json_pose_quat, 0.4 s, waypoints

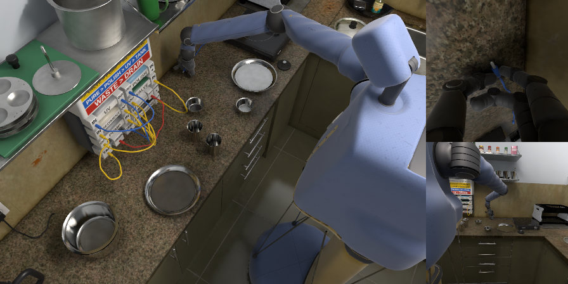R 1031 -403 19, 33 -34 -88, 86 -27 42, 0, tips 0 -11 167, 15 13 177, -15 -25 119. Base. Camera 107 769 1502, 30 -47 -83, -84 -54 0
{"arm": {"position": [1.031, -0.403, 0.019], "rotation": [0.239, 0.797, 0.553, 0.038], "gripper": 0.000, "thumb": [0.000, -0.011, 0.167], "index": [0.015, 0.013, 0.177], "middle": [-0.015, -0.025, 0.119]}, "base": [0.000, 0.000, 0.000]}

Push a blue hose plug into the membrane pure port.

{"arm": {"position": [1.030, -0.403, 0.015], "rotation": [0.237, 0.796, 0.555, 0.035], "thumb": [0.000, 0.003, 0.158], "index": [0.015, -0.001, 0.172], "middle": [-0.015, -0.026, 0.119]}}
